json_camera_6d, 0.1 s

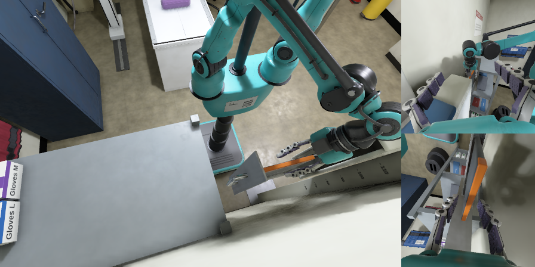R 269 93 578, -44 47 77, 25 88 -39, 50. L 552 -126 430, -82 54 -18, -55 -83 6, 116. Camera 626, 3 -39 -92
{"right": {"position": [0.269, 0.093, 0.578], "rotation": [0.861, -0.023, 0.508, 0.255, 0.885, -0.391], "gripper": 0.050}, "left": {"position": [0.552, -0.126, 0.430], "rotation": [0.119, -0.145, -0.982, -0.553, -0.832, 0.056], "gripper": 0.116}}

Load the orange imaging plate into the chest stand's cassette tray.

{"right": {"position": [0.263, 0.071, 0.520], "rotation": [0.903, -0.032, 0.428, 0.227, 0.882, -0.412], "gripper": 0.050}, "left": {"position": [0.551, -0.127, 0.430], "rotation": [0.117, -0.145, -0.982, -0.553, -0.831, 0.057], "gripper": 0.116}}
